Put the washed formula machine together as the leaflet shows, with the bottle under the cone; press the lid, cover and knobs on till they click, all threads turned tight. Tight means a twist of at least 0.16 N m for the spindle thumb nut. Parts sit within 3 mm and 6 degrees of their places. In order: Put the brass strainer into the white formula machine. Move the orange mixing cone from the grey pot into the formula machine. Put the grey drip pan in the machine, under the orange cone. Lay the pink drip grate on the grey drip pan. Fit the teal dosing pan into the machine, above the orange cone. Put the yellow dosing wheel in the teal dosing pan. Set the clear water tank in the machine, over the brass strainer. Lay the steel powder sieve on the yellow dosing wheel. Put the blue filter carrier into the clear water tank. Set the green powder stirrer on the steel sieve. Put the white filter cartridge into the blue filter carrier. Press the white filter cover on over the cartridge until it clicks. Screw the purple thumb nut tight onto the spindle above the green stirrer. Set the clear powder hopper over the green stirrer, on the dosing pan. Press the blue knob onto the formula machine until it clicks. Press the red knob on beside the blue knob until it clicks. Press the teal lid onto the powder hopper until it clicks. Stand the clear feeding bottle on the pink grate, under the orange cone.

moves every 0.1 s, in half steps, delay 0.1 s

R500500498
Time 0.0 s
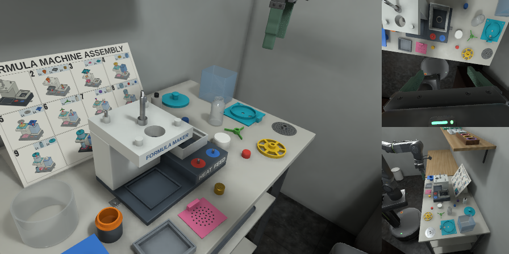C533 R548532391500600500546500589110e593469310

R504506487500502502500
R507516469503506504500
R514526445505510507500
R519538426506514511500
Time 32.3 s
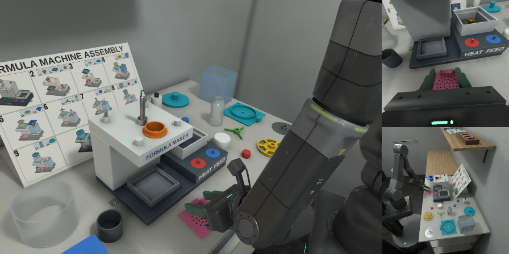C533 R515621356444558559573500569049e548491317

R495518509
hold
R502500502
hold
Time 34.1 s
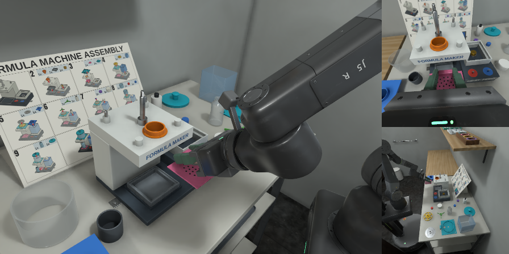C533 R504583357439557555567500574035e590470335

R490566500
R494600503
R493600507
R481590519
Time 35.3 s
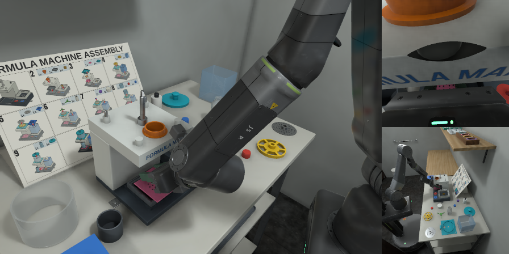C533 R484614372439558554566500575035e547489336

hold
R498500502
hold
hold
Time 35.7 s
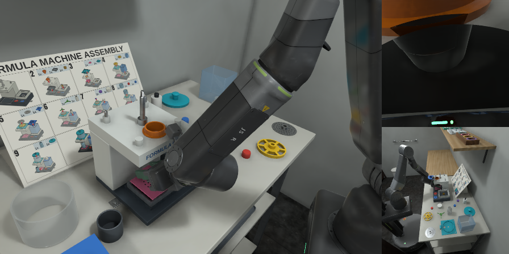C533 R482614374437556555566500575035e545491337

hold
hold
hold
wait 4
R502504502495502493500
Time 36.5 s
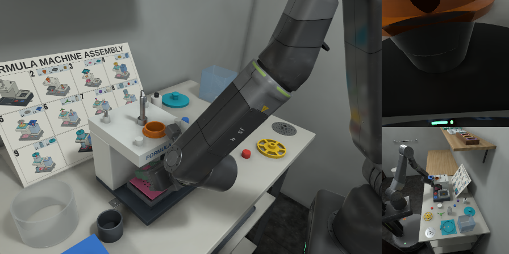C533 R482614374438556554566500575035e545491337

R504506499493502491500
R504506499
R504506499497500496500
R502504502
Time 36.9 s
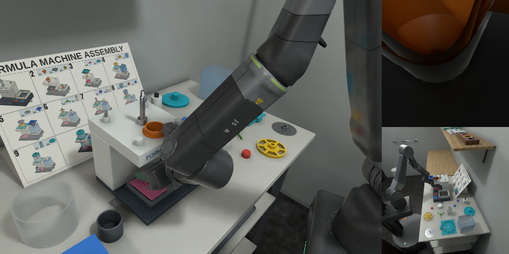C533 R482616374441561553567500574035e546490339

R500500502
R499498504
R499498504
R500500502501500504500
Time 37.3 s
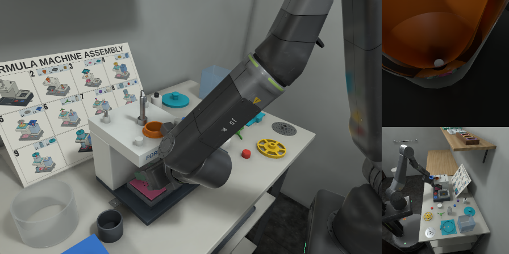C533 R481616375442561553567499574035e545491339

R502500500503500506500
R504500497
R504500497502500502500
hold
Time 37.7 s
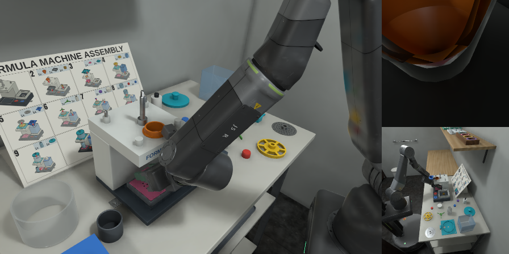C533 R481617375440559554567500574035e544492338

hold
hold
R502498502500500500513
hold
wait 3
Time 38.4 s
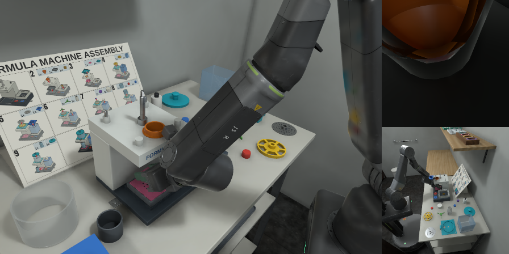C533 R481617375440559554567500574036e544492338

hold
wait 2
R518490485
R536480470
R550468458
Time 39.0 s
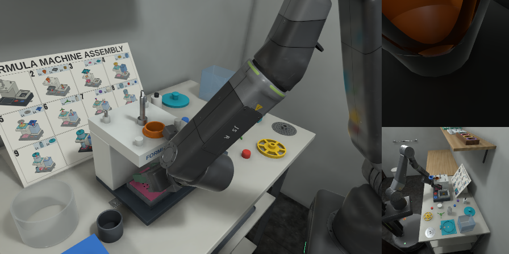C533 R483616373440559554567500574048e545491337

R558462453
R561448448
R559434451
R543416463
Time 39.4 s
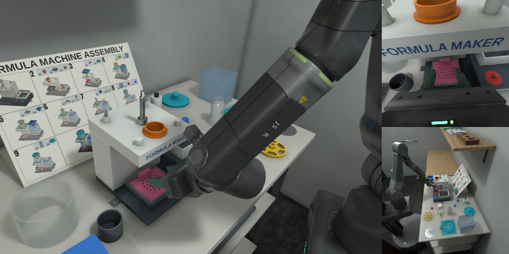C533 R494608363440558554567500574048e557483332

R524402482
R509394495
R505394503500500502500
R512406525503500506500
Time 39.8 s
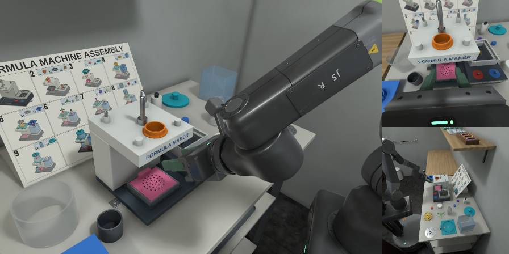C533 R500587358440559554567500574048e583472335

R525426547506498511500
R541458569508496513500
R553488583510496513500
R556508589510496511500
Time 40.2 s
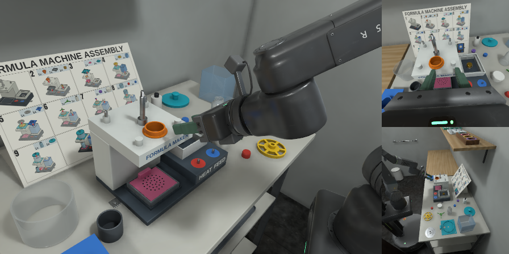C533 R506572367435552555565501576048e604468338

R556518589
R556524589
R558528588500502498500
R558532588497504494500
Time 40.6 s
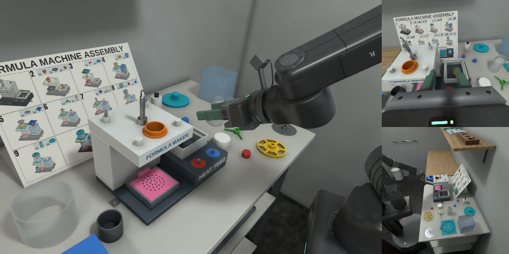C533 R518575386431547556564501577048e608468339

R558534588495506491500
R558536588490508489500
R560536588488512490500
R560536588486514490500
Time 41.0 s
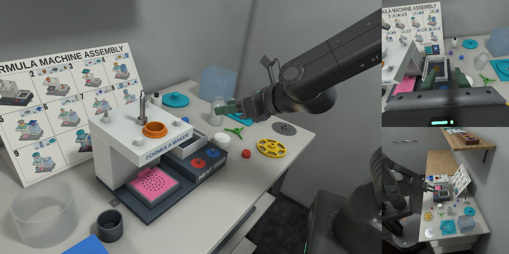C533 R531582405436553555566501575048e603469342

R560536588486514488500
R559536584484516486500
R556534579482518485500
R551532571477518483500
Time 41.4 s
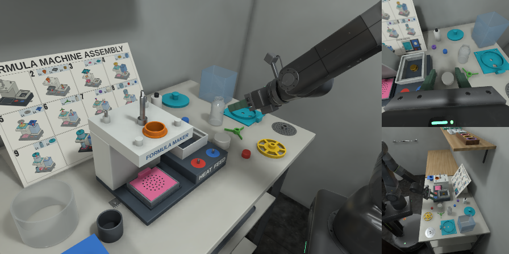C533 R544589423447565554573503568048e597470351

R546530564475518483500
R548528562473518484500
R550526561473518484500
R549526559477510481500
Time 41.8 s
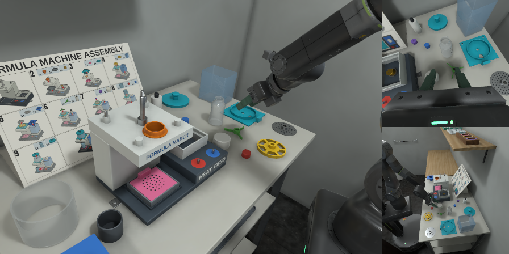C533 R554595437462580547582506557048e594472360

R547526556478500477500
R544524552480492475500
R542522550480486475500
R540520549480484475500
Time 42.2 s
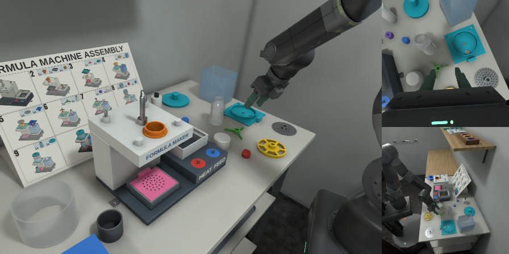C533 R564601450476592532583502555048e592476373

R540520549480482475500
R539520547478482477500
R541520546479482479500
R536522541479482481500
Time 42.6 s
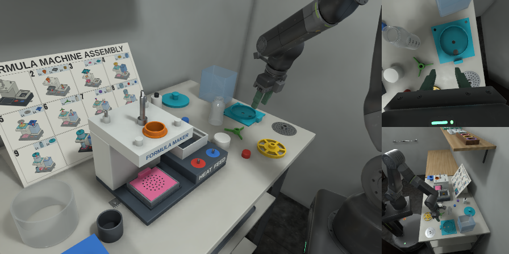C533 R573606461491599514575498566048e589482387

R531524534480482485500
R522532523486488490500
R512538512
R503526504
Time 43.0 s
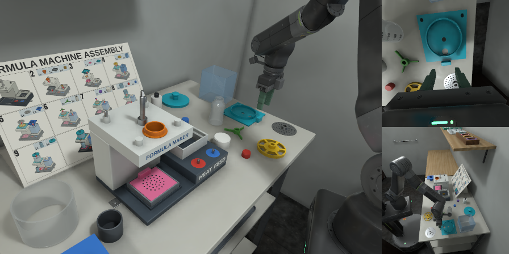C533 R580612469501600499566500575048e588491400

R500508500
hold
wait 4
R499498496
hold
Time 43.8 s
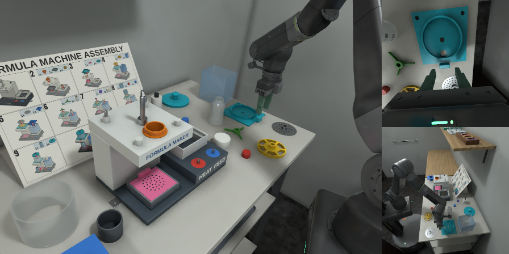C533 R580615469501600499566500575048e587493403

hold
hold
R499512496
R497526496500500502500
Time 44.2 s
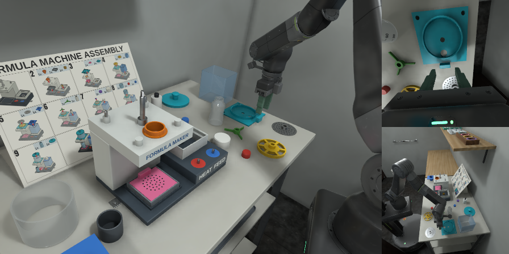C533 R580616469501600499566500575048e587493403

R497534496
R499534496
R499530496
R500522498502500500475
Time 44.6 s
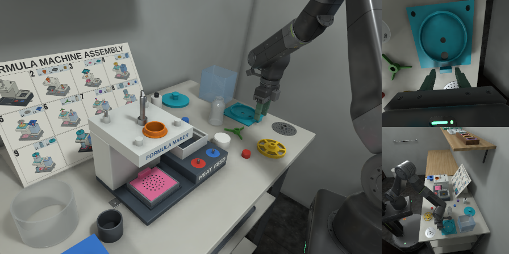C533 R580623469501600499566500575048e586496406

R502512498
R502504498
hold
R500498498
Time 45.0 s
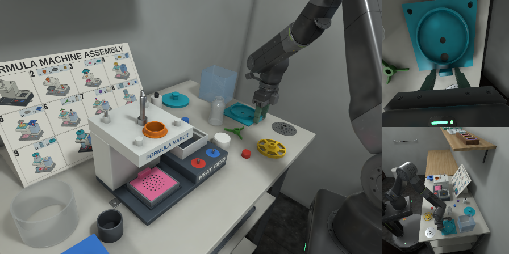C533 R580626469501600500566500575035e585498408

hold
hold
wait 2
R499474496
R497446494
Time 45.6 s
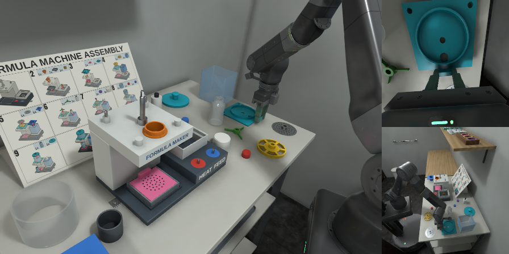C533 R580626469501600500566500575031e585498408

R490418485
R482402472
R474396461
R469400456
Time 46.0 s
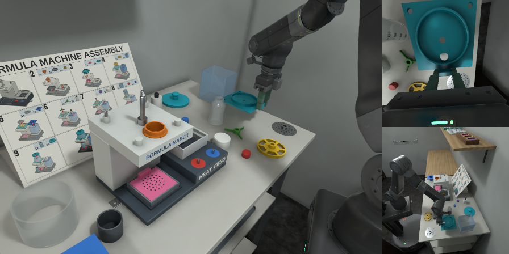C533 R577607465501600500566499575031e587489398

R460410449
R454420438
R447434429
R442446422
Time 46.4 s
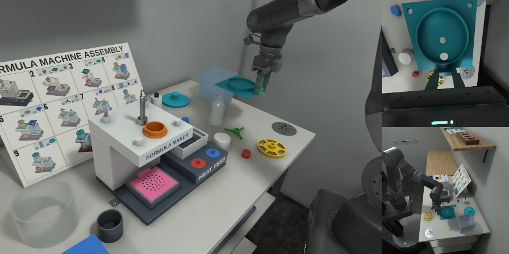C533 R567589453501600500566499575031e589480381

R437454418
R435458417
R437460416
R437462416
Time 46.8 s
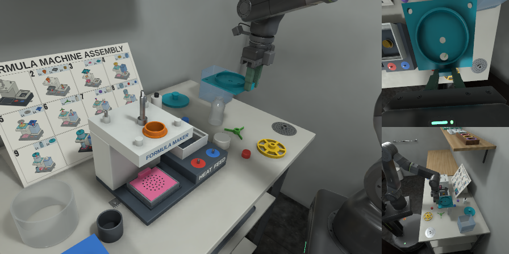C533 R553579436501600500566499575031e589474366

R437462416
R435460417
R435460417
R435460417
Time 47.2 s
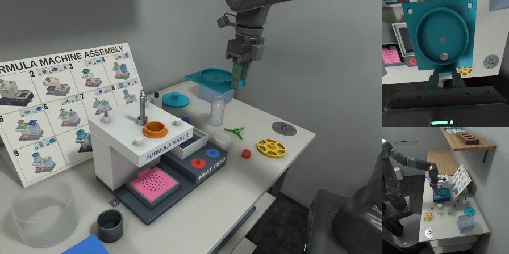C533 R539571418501600500566499575031e591471355

R435460417
R435462419
R435462419
R435462417
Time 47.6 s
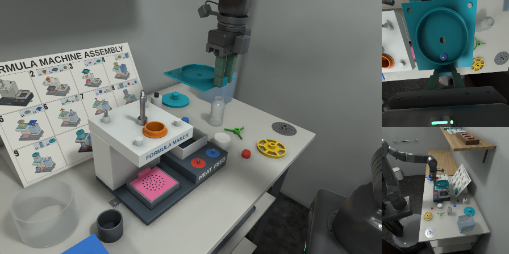C533 R525562400501600500566499575031e593470348

R435462417498500500500
R435464417
R433472415
R433480415
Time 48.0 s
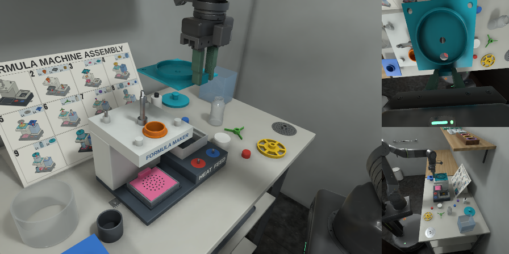C533 R510554382502600500566499575031e591470344

R435488417
R440496422
R457514446
R478528473
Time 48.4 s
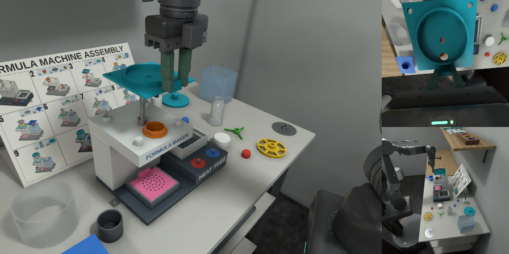C533 R497553364502600500566499575031e583472341

R495522491
hold
R502498502
R502498502
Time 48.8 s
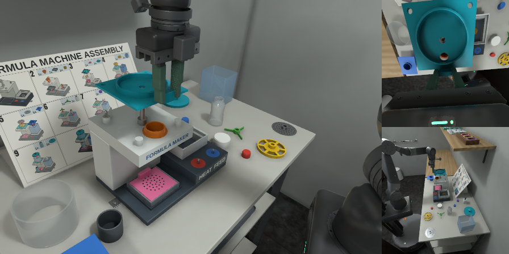C533 R495557362501600499566500575031e580473340

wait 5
R502498502
hold
R502498502
hold
hold
R504508501502500502500
R504518501502498502500
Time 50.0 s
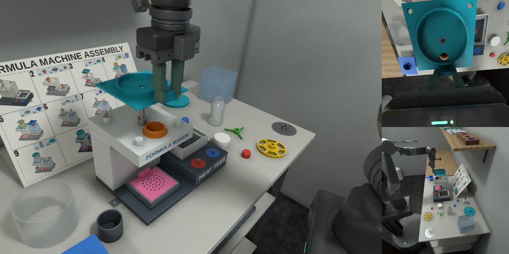C533 R495557363501600499566500575031e580473340

R504520499
R502520500
R502520500
R502520500
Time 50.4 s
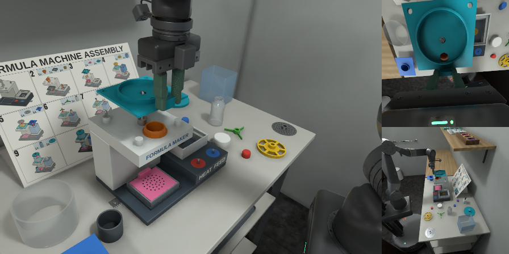C533 R495561363501600500565499576031e580473340

R502522500
R502522502
R502520502
R502520500
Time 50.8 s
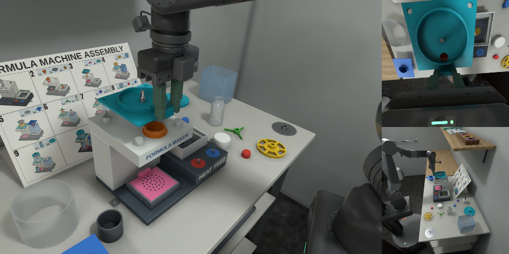C533 R495566363501600500565499576031e578473341

R502520500
R502520500
R502520502
R504520501
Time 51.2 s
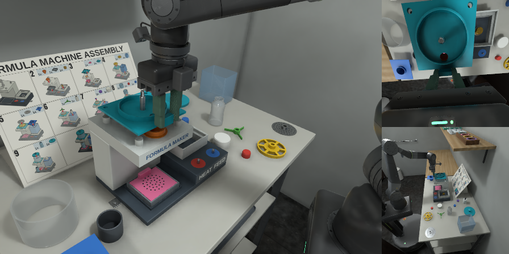C533 R495571363501600500565499576031e576474341

R504516499
R502512500
hold
R502502502
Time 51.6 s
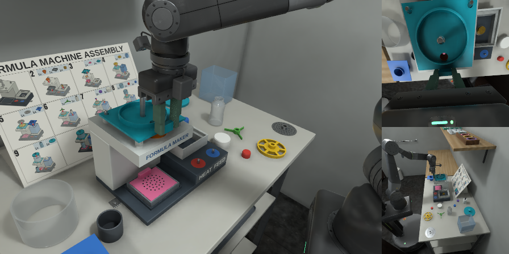C533 R495575363501600500565499576031e575475341

hold
hold
R502498500
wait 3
R502500502500500500516
hold
R502500500
hold
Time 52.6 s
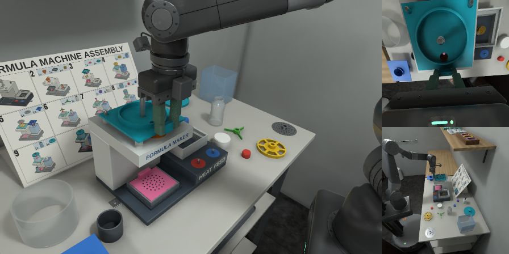C533 R495575363501600500565499576031e574475341

hold
hold
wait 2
R504476501
R509454505500500500491
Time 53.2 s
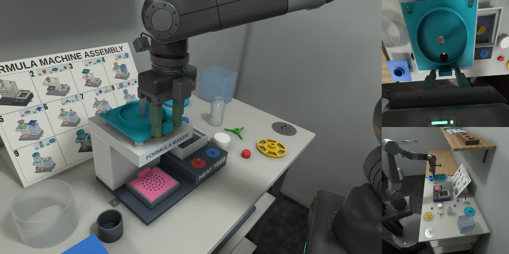C533 R495575363501600500565499576047e574475341

R536452525
R563466545
R579492557500502502500
R584518558
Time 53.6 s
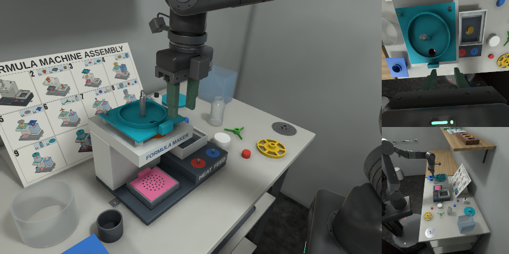C533 R504566369500600500566500576038e583472342

R582536559
R579542557
R577544557500502498500
R579546557
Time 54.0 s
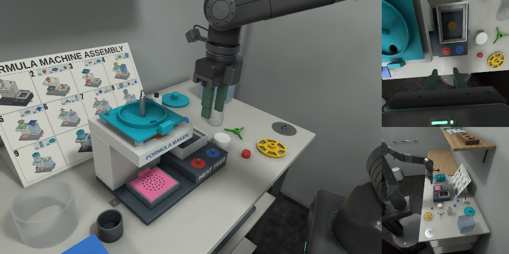C533 R522574382500600500566500575038e592470343

R579546557502502500500
R579544555
R577544555
R577546557
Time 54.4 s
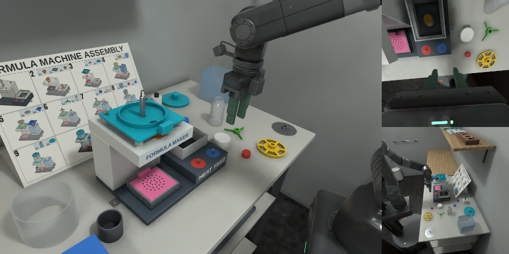C533 R539584394500600500567500574038e595470346

R577546557500502500500
R577546557
R577546557
R579544557502502498500
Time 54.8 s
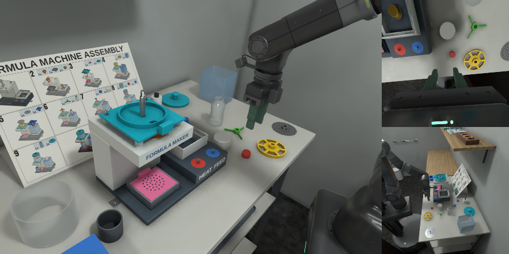C533 R556595406500600499568501573038e594470352

R579544557
R577546555
R571548552
R562550547502502500500
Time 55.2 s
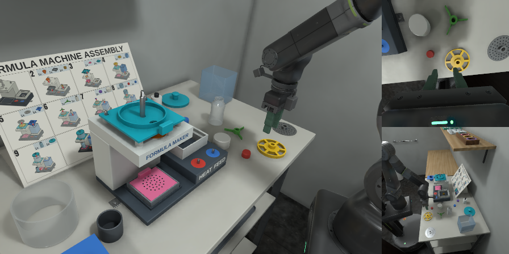C533 R574605418500600499568500573038e592473363

R541550530
R518544513
R505526503
hold
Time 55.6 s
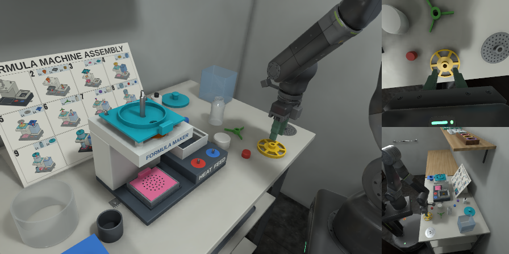C533 R581615424500600500569500572038e590477376

R500500498
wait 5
R498500498
hold
hold
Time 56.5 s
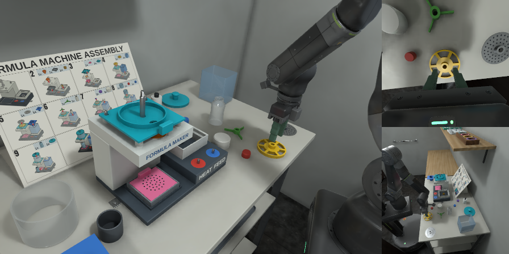C533 R581616424500600500569500572038e589478377

R500498498
hold
R500502498
R500518498
R498536498
R496540499
